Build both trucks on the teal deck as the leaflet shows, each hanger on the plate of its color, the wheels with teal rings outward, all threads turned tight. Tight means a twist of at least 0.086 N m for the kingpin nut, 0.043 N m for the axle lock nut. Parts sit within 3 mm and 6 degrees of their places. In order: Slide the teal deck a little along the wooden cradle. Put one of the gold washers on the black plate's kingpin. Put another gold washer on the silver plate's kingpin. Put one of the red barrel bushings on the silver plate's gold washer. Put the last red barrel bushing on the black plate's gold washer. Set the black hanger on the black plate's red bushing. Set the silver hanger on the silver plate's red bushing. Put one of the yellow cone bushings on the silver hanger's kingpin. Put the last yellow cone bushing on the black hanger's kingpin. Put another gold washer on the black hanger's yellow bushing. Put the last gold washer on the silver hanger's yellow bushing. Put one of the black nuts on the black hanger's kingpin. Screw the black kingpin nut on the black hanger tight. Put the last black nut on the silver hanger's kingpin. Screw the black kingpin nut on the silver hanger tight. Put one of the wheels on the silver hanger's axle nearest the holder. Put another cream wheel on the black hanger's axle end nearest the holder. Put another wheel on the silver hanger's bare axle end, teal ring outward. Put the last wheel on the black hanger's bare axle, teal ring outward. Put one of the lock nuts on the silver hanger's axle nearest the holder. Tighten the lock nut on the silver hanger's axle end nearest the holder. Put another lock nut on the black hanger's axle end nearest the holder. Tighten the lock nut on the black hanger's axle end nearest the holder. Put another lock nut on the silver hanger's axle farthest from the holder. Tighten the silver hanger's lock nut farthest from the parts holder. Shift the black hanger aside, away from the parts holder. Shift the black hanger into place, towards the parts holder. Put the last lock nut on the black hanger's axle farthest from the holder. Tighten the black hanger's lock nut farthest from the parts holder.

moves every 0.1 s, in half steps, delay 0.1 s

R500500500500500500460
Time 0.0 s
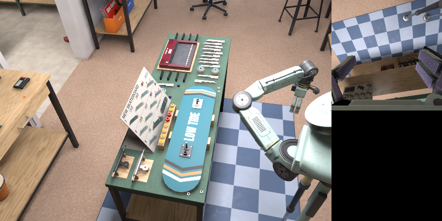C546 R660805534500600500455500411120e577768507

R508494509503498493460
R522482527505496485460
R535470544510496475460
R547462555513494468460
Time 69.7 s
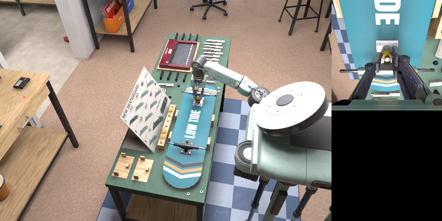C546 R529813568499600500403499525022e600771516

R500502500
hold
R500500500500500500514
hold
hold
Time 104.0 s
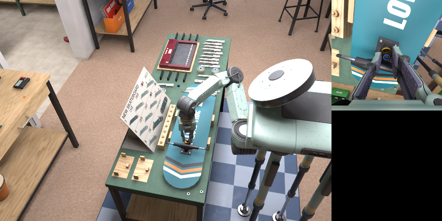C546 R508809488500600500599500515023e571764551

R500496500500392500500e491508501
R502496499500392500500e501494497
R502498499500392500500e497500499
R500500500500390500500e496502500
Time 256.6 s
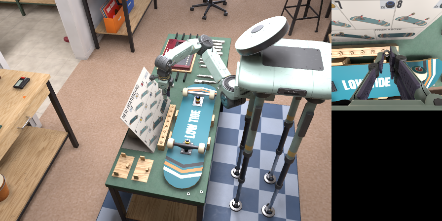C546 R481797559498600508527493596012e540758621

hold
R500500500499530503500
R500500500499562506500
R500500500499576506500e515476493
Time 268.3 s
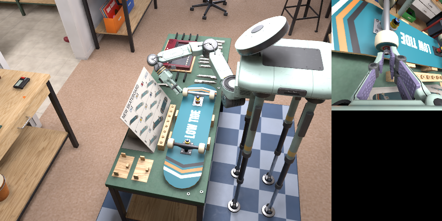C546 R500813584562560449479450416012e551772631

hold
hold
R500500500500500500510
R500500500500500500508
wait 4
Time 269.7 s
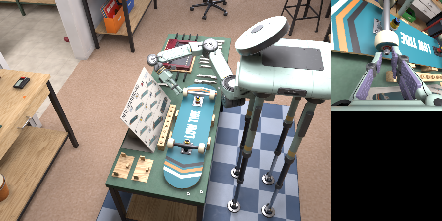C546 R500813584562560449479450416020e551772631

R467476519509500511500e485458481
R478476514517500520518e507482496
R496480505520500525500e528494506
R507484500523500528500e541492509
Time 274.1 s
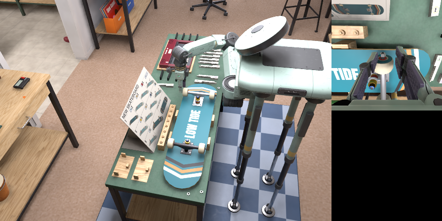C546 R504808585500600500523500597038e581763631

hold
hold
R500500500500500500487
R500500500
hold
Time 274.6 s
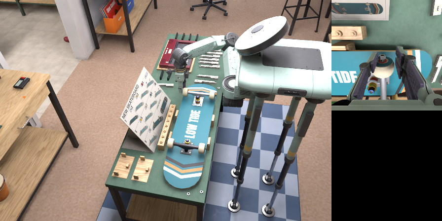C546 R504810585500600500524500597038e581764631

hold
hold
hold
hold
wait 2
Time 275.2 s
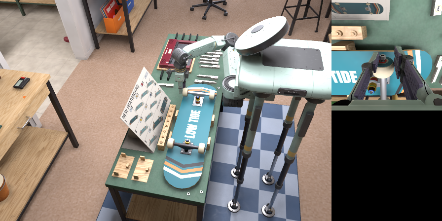C546 R504810585500600500524500597032e580764631

hold
hold
hold
hold
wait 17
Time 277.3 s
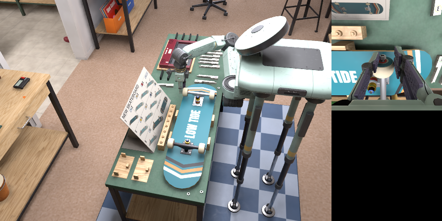C546 R504810585501600500524500597032e580764631

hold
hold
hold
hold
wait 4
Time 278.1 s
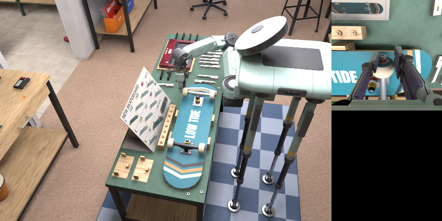C546 R504810585501600500523500597032e580764631

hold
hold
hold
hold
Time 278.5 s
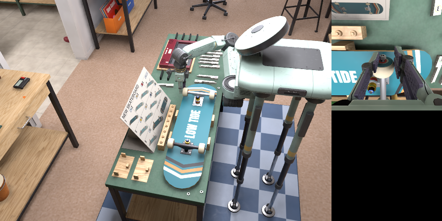C546 R504810585501600500523500597032e580764631

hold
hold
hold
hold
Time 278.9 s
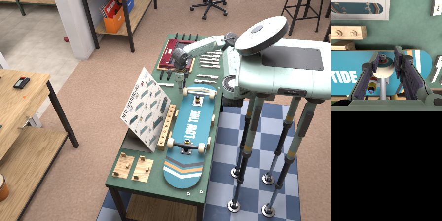C546 R504810585501600500523500597032e580764631

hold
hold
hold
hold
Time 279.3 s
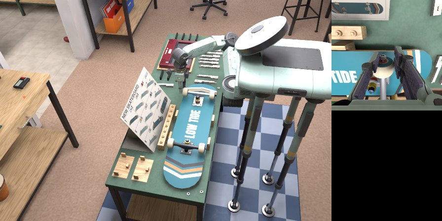C546 R504810585501600500523500597032e580764631

R500502500
R500514500
R500530500
R502540499498500501504
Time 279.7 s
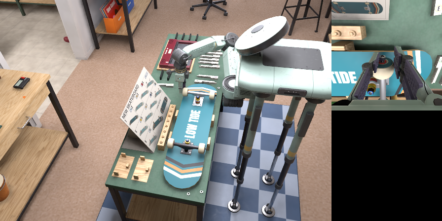C546 R504812585500600500523499597031e580764631

R502544499503500501500
R501528502517502497500
R502514503529502493510
R502504503523500495508
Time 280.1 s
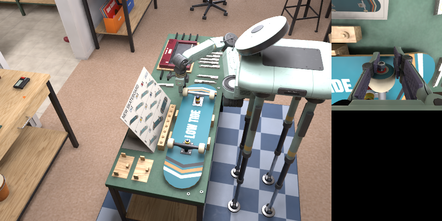C546 R505818586502600507524493597030e579765632

R501498502508500497500
R499470498485500502500
R497446495469500508490
R499464498461500510500
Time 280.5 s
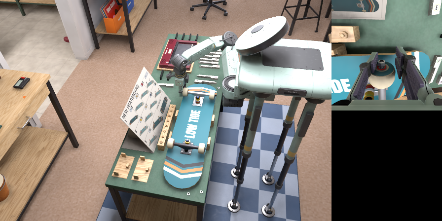C546 R505815585502600507523492597037e578761630

R500502500465500508500
R500534500489500502500
R499544498520500494500
R501534502539500490500
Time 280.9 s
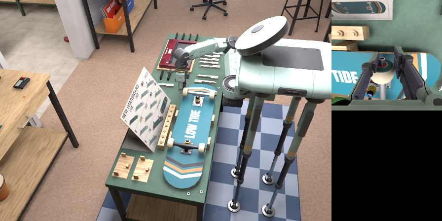C546 R505815585498600492523508597031e584771633

R502516503539500490510
R502504503525502494508
R501498502507500500500
R499470498486500504500
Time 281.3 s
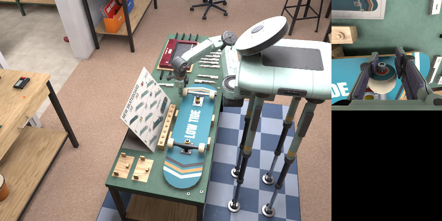C546 R505819586504599514524485596038e576760630

R497446495469500508490
R498462497460500508500
R500502500465500508500
R500534500489500502500
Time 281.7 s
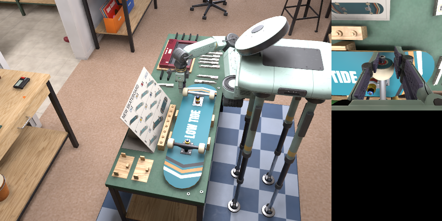C546 R505812585498600493524507597032e582766632

R501544497521500496500
R500534500539500490500
R502516503539500490510e452442481
R502504503525500494507
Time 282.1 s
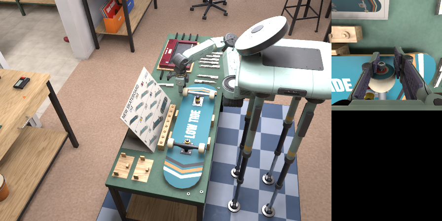C546 R505818585502600507523493597031e580765632

R501498502506500498500
R499470498486502504500
R497446495469502508490
R498464497461500510500
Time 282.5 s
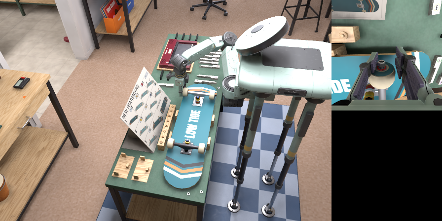C546 R505815585502600507524492597037e577762630

R500502500465500508500
R500534500489500502500
R501544497520500494500
R501534502539500490500
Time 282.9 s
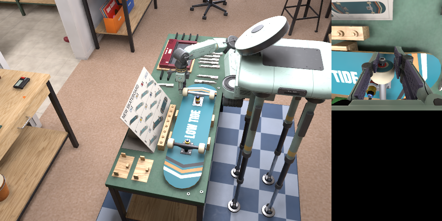C546 R504815585498600492524508597031e584771634

R502516503539500490510
R501504502525500494507
R500496500509500499500
R499470498486500504500
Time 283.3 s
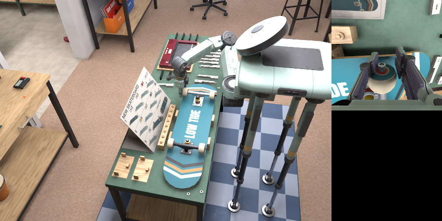C546 R505819586504599514523485596038e576761630

R498446497469500508490
R499466498461500510500
R500502500463500509500
R499534498491500501500
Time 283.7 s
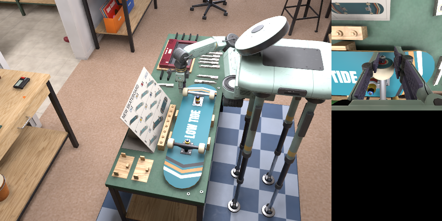C546 R505812585498600494524507597031e582766632

R501546497520500494500
R500534500537500491500
R502516503537500491510
R502504503525500494507
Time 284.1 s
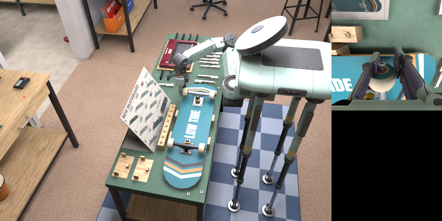C546 R505818585502600507523493597031e580766632

R500500500
R498472497486502504500
R497446495472502508500
R498452497475500506500
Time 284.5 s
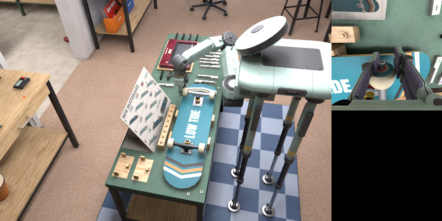C546 R504815585502600507524493597033e577761630

R502482499
hold
R500500500
hold
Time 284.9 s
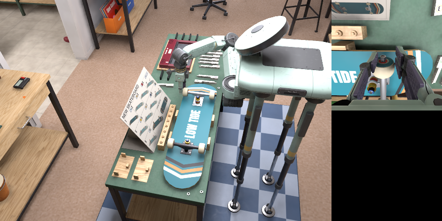C546 R504811585500600500523500597038e581764631

hold
hold
R500510500486500504490
R501522502474500507500
R501538502490500504500
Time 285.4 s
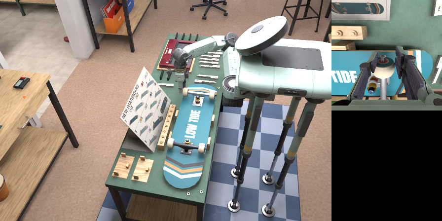C546 R504811585499600497523503597037e582766632

R501542497520500494500
R500532500539500490500e455448486
R502516503539500490506e452444481
R501504502525502494500
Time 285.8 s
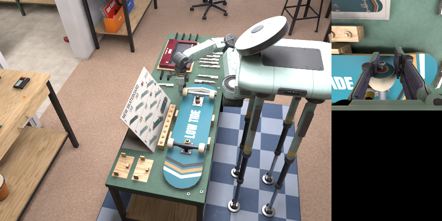C546 R505818585501600504523496597030e580766632

R500496500508502497500
R499468498486500504500
R498446497469500508490
R499464498461500510500
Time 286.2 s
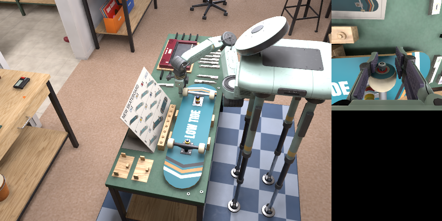C546 R505816585503599510524489597038e577762631

R500504500465500508500
R500534500491500501500
R499542498522500493500
R500532500537500491500
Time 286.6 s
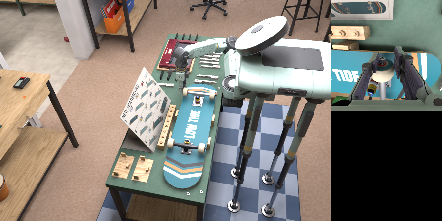C546 R505814585498599490524510597031e584772634

R502516503538500493506
R501504502526500496500
R500496500508500497500
R499470498485500502500
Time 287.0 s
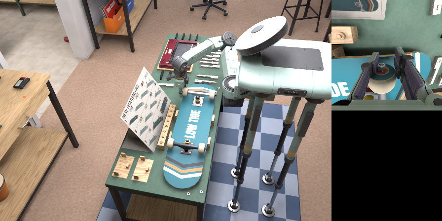C546 R505819585503599514523486596036e576761630

R498446497469500508490
R499464498461500510500
R500504500465500508500
R499534498491500501500
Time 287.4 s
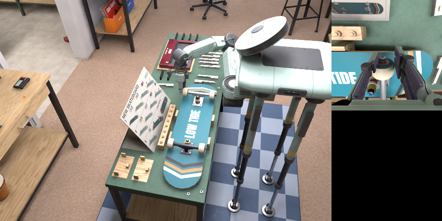C546 R504811585499600497523503597032e582767632

R501542497522500493500
R502534499537500491500
R502516503537500491510
R501504502525502494508
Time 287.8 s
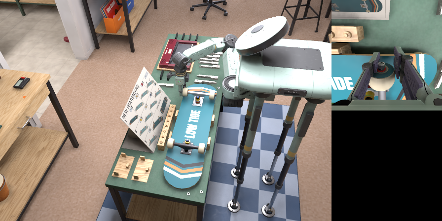C546 R505818585501600504523496597030e579766632

R500496500509502499500
R499470498486500504500
R498446497469500508490
R499464498461500510500
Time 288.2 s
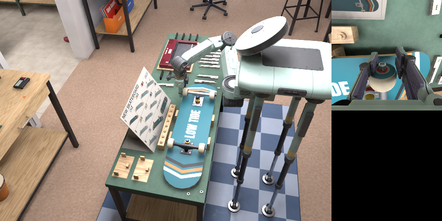C546 R505816585503599510523489597038e577762630

R500502500465500508500
R501534497489500502500
R501544497520500494500
R500532500537500491500
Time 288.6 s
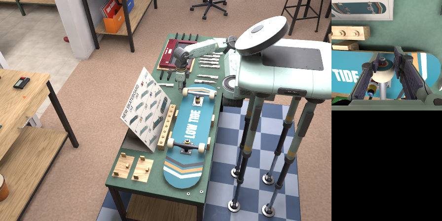C546 R504814585497600490523510597032e584771634

R502514503537500491507
R501504502525500494500
R500498500508500497500
R499470498486500504500e514518508
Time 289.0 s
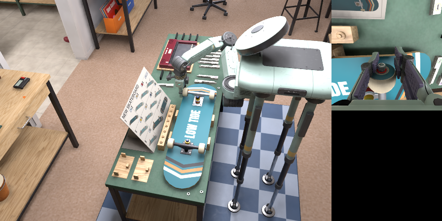C546 R505819585503599513523486596037e576761630

R498446497469502508490e533538515
R499464498461502510500
R500504500465500508500
R500534500491500501500
